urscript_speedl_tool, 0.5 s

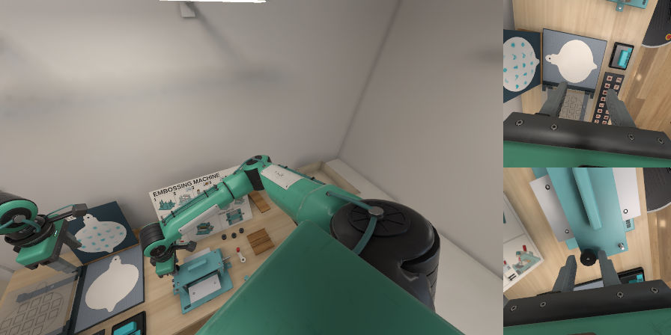R -278 701 247, 0 100 0, 29 0 -96, 34. L -494 510 207, 0 100 0, 43 0 -90, 59. Base. Camera 843, 0 66 75, 100 0 0

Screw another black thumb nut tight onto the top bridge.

speedl(in_tool([0.055, -0.034, -0.056, 0.00, 0.00, -0.53]), a=5) # right
rq_move(177) # right
speedl(in_tool([0.000, 0.000, 0.000, 0.00, 0.00, 0.00]), a=5) # left
rq_move(117) # left
set_base([0.000, 0.000, 0.000])
